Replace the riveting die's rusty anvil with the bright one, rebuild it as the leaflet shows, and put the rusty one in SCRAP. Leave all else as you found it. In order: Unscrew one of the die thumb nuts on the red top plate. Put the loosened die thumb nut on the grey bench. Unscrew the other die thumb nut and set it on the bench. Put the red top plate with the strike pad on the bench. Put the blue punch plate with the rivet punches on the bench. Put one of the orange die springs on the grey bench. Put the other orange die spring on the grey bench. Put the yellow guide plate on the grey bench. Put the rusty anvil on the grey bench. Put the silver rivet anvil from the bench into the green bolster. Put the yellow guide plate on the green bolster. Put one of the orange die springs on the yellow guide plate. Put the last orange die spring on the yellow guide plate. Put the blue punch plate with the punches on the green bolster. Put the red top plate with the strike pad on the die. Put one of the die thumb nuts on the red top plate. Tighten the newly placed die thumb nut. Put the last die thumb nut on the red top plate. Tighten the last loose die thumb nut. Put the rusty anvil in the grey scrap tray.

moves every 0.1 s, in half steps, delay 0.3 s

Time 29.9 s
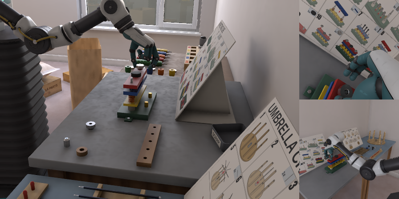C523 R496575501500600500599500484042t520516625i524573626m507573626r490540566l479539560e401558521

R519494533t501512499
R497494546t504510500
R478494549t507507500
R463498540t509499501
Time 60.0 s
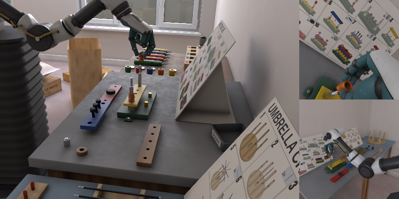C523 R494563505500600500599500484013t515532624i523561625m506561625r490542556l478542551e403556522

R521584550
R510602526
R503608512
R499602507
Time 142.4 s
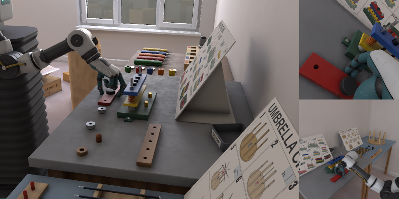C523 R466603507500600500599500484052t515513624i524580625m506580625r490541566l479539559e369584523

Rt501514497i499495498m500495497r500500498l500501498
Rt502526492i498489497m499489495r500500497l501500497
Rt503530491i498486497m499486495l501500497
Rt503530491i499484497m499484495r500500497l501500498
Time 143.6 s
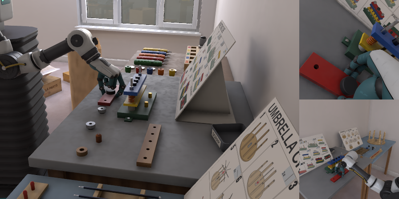C523 R466603507500600500599500484038t515521624i524574625m506574625r490540559l479539554e369584523

R509378495
R516380487
R530390472r500502499l500501499
R544406461
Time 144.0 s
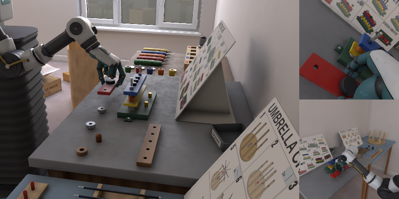C523 R466590506500600500599500485038t515520624i524574625m506574625r490541557l478541552e374581521

R561436446500502500500
R571464437
R576484433
R570496438
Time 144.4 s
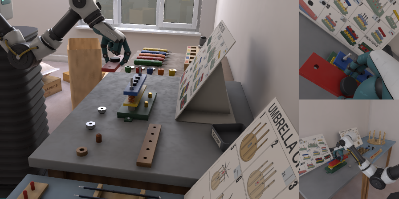C523 R472569501500600500599500485038t515520624i524573625m506574625r490543555l478542551e388571516

R543508462
R513516487
R498510503
hold
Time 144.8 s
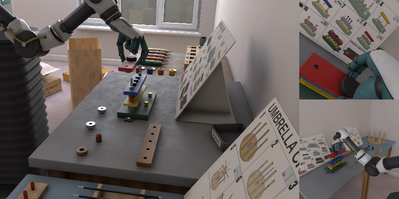C523 R488566487499600501599501484038t515520624i524573625m506574625r490544555l478542550e398558508

hold
hold
hold
hold
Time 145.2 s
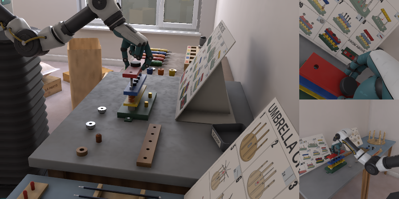C523 R489569485500600500599500484038t515520624i524573625m506574625r490544555l478542550e398558508

R499492502
R500494503
R500496503
R499498502
R499498502t502530490
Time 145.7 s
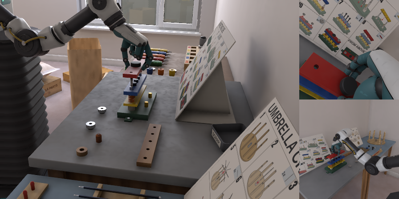C523 R490570485500600500599500484038t515520624i524573625m506574625r490544555l478542550e398558508

R499498502
R498496503501500498500
R495494503
R496496502
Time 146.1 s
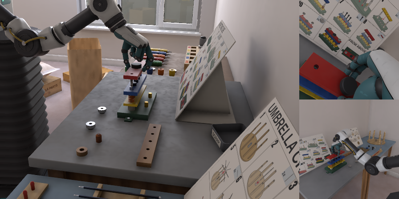C523 R490571485500600500599500484038t515520624i524573625m506574625r490544555l478542550e398558508

hold
R499496502
hold
hold
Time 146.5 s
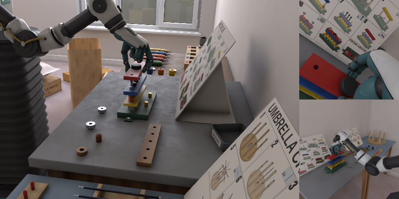C523 R490572485500600501599500484038t514520624i524573625m506574625r490544555l478542550e397559508

hold
R498506503
R496522502
R496526502
R499514502
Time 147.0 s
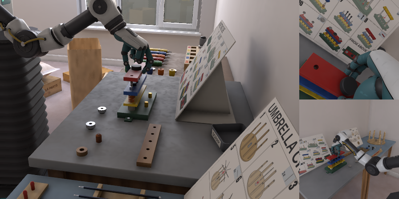C523 R490572485500600501599500484038t515520624i524573625m506574625r490544555l478542550e397559508

hold
hold
hold
hold
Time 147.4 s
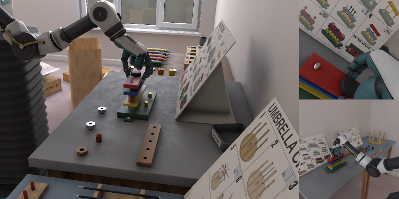C523 R490578485500600501599500484038t514520624i524573625m506574625r490544555l478542550e395561508

R498496503t501516497i499492499m500492498
Rt500501500i500500501m500499500
R496496502502500501500t500498500i500502500m500502500
Rt500496500i500504500m500504500
Rt500492499i500507499m500507499r500499502l500499501
R499498502t500494500m500506500r500497504l501497503
R499498502t501497500i500502500m500502500r500498504l501499504
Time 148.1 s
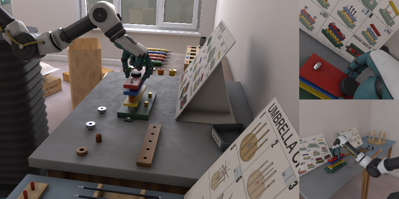C523 R490578485500600501599500484042t514518624i523575626m506575626r490544555l478542550e395561508

Rt501501500r500497504l501498504
R498478503t501501500r500499506l501499505
R498442503
R479426491t500506501i500495500m500495500r500501504l500500503
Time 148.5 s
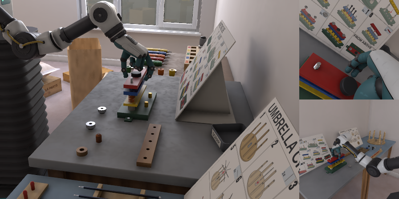C523 R490578485500600501599500484054t514512624i523581625m506582625r490541558l478540553e396561508

R447440473
R420468456i500495500m500495500
R409490450498500499500t500503500
R412520453t501512498i500494499m500494499r500500498l500501499
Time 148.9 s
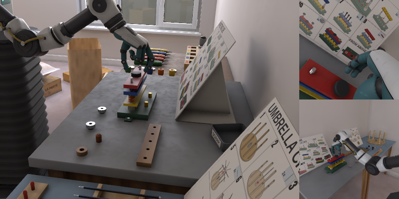C523 R489569485500600501599500484050t515514624i523579626m506580625r490540565l479539558e397558506

R426554461499500502500t500501500i500499500m500499500r499500500l500500501
R447580473r500500501
R466596485
R479594494i500501500
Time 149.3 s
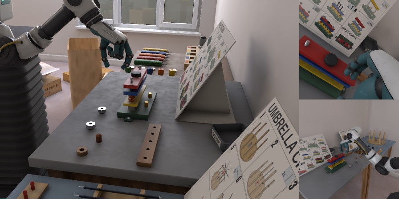C523 R472568475501600500599499484036t515522624i523573625m506573625r490540565l479539559e382564491

R490580497
R494554501
R497524500
hold
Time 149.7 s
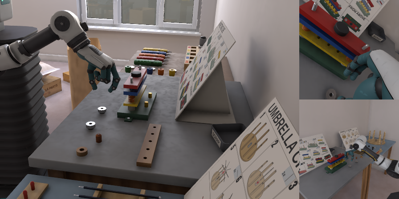C523 R464586471500600500599500484038t515520625i523574625m506574625r490540566l478539560e367570485

hold
hold
R495512503i500499500
R490528503
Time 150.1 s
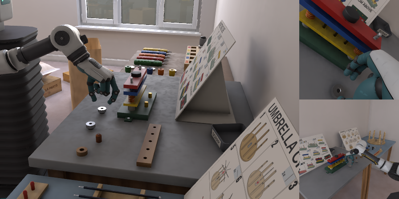C523 R463594470500600500599500484039t515520625i523574625m506574625r490540566l478539560e365572486

R492540501
R496536502
R498522503
R499504502
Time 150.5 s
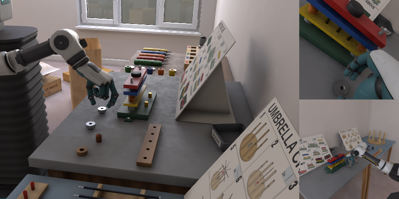C523 R462598470500600500599500484038t515520625i523573625m506574625r490540566l478539560e363573486

hold
Rt500507500i500494500m500494500
Rt500503499i500499500m500499500
Rt500508498i500497499m500497499r500500499l501500499
Rt500505500i500495500m500495500
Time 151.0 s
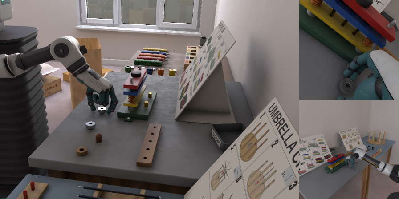C523 R462603470500600500599500484038t515520625i523573625m506574625r490540566l478539560e362575488

Rt500502500i500496500m500496500
Rt500502501i500496501m500496501
Rt500503500i500496500m500495500r500500501
Rt500504499i500498499m500498499r499500500
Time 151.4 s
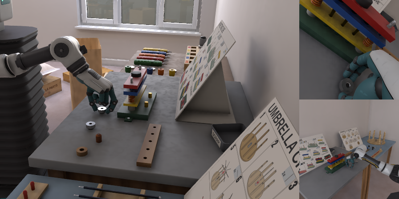C523 R462603470500600500599500484026t515528624i523568625m506569625r490540566l479539559e362575488

Rt501509497i499496498m500497498r500500497l500501498
Rt501514496i499495498m500495497r500500497l500500497
Rt501512497r500500497l501500497
Rt501512497i499494499m500494498r500500497l501500498
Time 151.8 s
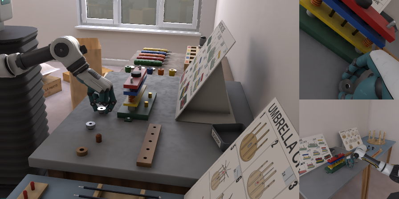C523 R462603470500600500599500484022t515528625i524565626m506565626r490540566l479539559e362574488

Rl501501498
Rt500512497i499493498r500500497l500500498
Rl500500498
R499492502r500501497l500500498
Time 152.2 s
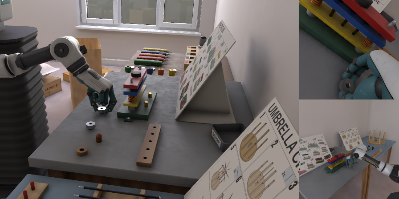C523 R462603470500600500599500484020t516530624i523565625m506566625r490540562l479539556e362575488

R499472502
R499446502
R502418504i499495499m500494498r499501498l500501499
R504400508
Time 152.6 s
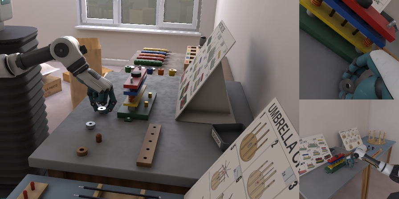C523 R462603470500600500599500484020t515530624i523564625m506566625r490540559l479540553e362574488

R510392516
R518396525i499494498r500501499l500501499
R533406539
R544420551
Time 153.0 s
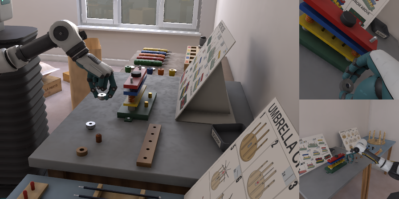C523 R463588471500600500599500484020t515530624i523565625m506566625r490542557l479540552e366571484

R556444565
R565466575
R569484581
R567494579
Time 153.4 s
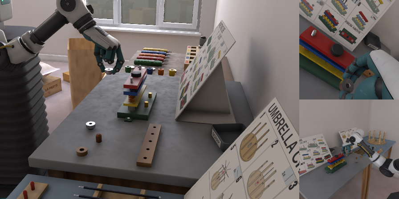C523 R470569478500600500599500484020t515530624i523565625m506566625r490542556l478541551e381566492

R565502575
R557506566
R535512543
R510516516
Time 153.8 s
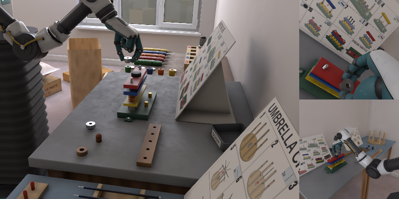C523 R484565494500600500599500484020t515530624i523565625m506566625r490542556l478541551e397561512

hold
R496502499
hold
hold
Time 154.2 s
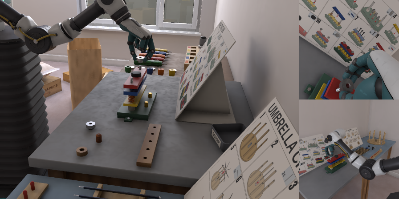C523 R493568503500600500599500484020t515530624i523565625m506566625r490542556l478541551e401558521

hold
hold
hold
hold
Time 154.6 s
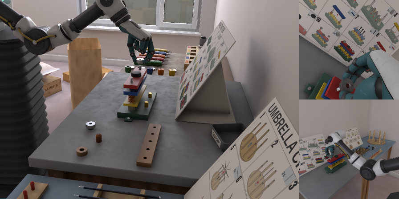C523 R492569503500600500599500484020t515530624i523565625m506566625r490542556l478541551e401559521

hold
R498504503
R498512503
R498518503
R499518502
R499510502
hold
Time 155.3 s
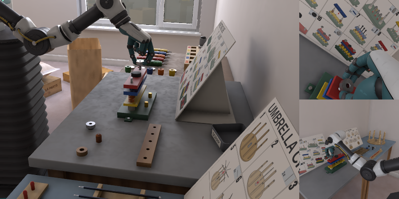C523 R492571503500600500599500484020t515530624i523565625m506566625r490542556l478541551e400560521

hold
R498498503t501506498i500497499m500497499
Rt500499500i500499500m500499500
Rt500498500i500502500m500502500
Rt500496500i500504500m500504500
Rt500492500i500508500m500508500r500499502l500499501
Rm500507500r500497503l501497503
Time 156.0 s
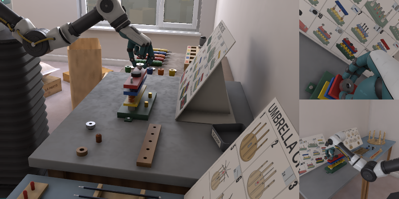C523 R492574502500600500599500484021t515529624i524565625m506566625r490542556l478541551e399561521

Rm500503500r500499506l501498505
Ri500501500r500499504
R512496507l500500502
R537496517r500500502l500500502
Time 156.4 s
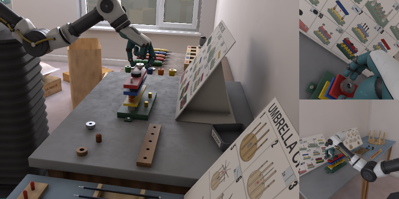C523 R492574503500600500599500484037t515521624i524573625m506574625r490540558l479539553e399561521

R551496520r500500502
R548494510r500500502
R536496490t500507500r500500502l500500502
R518496474t499508500r500500502
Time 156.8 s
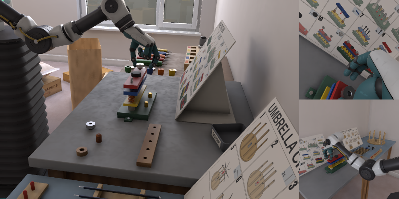C523 R497574504500600500599500484043t514515624i524573625m506574625r490540563l478539557e401558523

R495496465r500500502
R472496465t496502499l501500501
R456498475t495498500
R449500490t493491501
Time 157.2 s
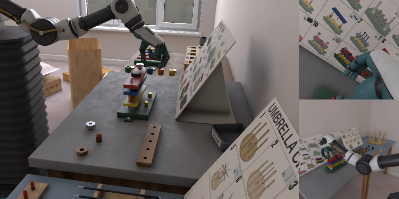C523 R504574503500600500599500484037t518521625i524573625m506574625r490540565l478539559e406551523

R456502511t495485502
R473502530t500482503
R499500540t502487501
R522498540t503495501
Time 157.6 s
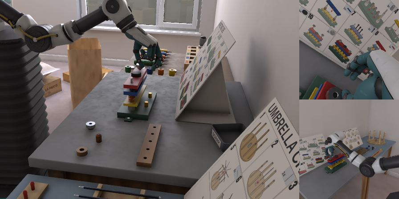C523 R498573497501600500599499483025t513534622i524573625m506574625r490540566l479539560e402556519

R536498526t503499500
R541496510t503503500
R532496489t502507500
R516496474t500509500
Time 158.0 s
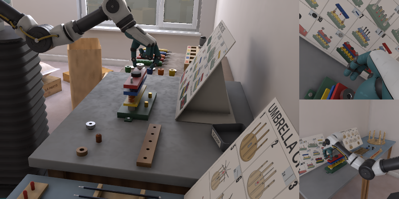C523 R498574505500600500599500484047t512512625i524573625m506574625r490540566l479539560e402557523

R493496464t498509499
R472496462t494507499
R456500472t492501500
R449502487t490493501
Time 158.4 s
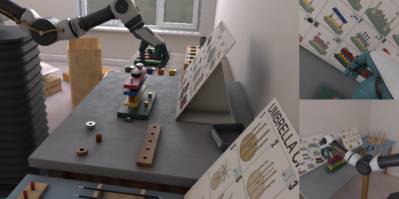C523 R504574503500600501599500484042t521516625i524573625m506574625r490540566l479539560e406551523

R454504509t492486502
R471504530t497481503
R498500542t500485502
R522498540t502492501
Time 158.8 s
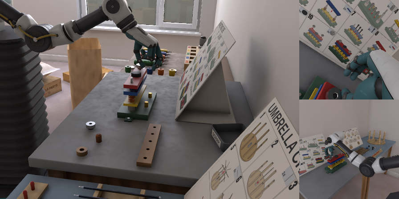C523 R497573497501600500599499483026t512533622i524573625m506574625r490540566l479539560e403556519

R536498526t504498500
R539496508t504503500
R532496492t504509500
R518496474t502512499
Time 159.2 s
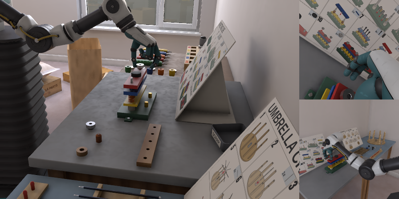C523 R498574505500600500599500484048t510511625i524573625m506574625r490540566l479539560e402557523

R496496463t499512499
R473496460t496509499
R457498471t493503500
R448500484t490495501
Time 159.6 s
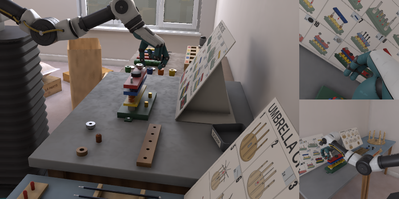C523 R504574503500600501599500484040t521518624i524573625m506574625r490540566l479539560e406551523

R454504507t491487502
R469504529t495481504
R495502542t500482503
R520500542t504488502
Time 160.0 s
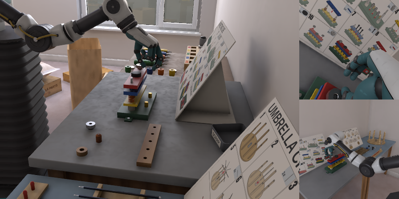C523 R499573498501600500599499483021t515537621i524573625m506574625r490540566l479539560e403556519

R536498529t505495500
R542496511t506501500
R532496489t505507500
R516496474t502511500
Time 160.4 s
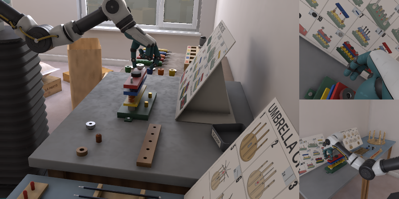C523 R498574504500600500599500484048t509511625i524573625m506574625r490540566l479539560e402558523

R493496464t499511499
R472496462t495510499
R457498471t491505499
R448502482t489496501
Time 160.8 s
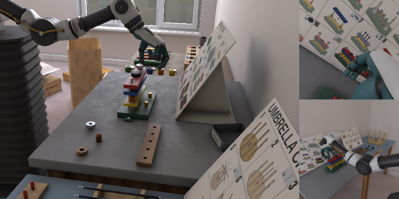C523 R504574503500600501599500484043t522515625i524573625m506574625r490540566l479539560e406551523

R454504497t487487503
Rt489477505
R485502509t496476504
Rt500487501
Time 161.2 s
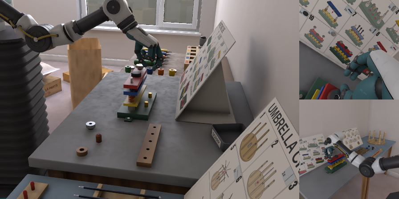C523 R499574498501600500599499483018t520540619i524573625m506574625r490540566l479539560e402556519

Rt504499500
Rt505504500
Rt504505500
R498496499
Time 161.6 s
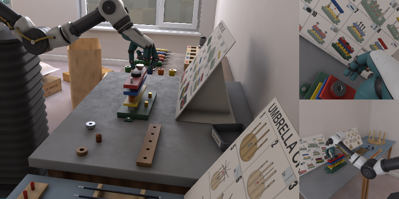C523 R495574498500600500599500484044t510515625i524573625m506574625r490540566l479539560e400558519

hold
hold
hold
R496496517
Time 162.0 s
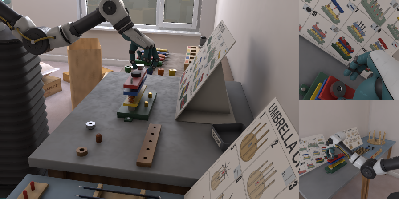C523 R495575498500600500599500484039t514519625i524573625m506574625r490540566l479539560e401558519

R498496532
R513498538t501501500
R530498537t504502500
R541496522
R542496505t505511499
